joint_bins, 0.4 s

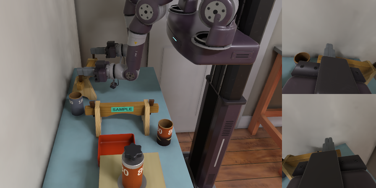R joints 1 49 83 57 10 -93 6, 482 -234 155, 98 -19 -10, -20 -98 -7, 0. L joints -32 53 79 41 20 -77 2, 524 -12 157, 97 -22 -10, -21 -97 9, 0. Torso joints 894. Base. Camera 381 890 644, -12 -82 -56, -99 11 4

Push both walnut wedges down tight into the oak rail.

127 126 128 127 129 122 128 14 128 128 128 125 129 120 128 1 129 128 128 128
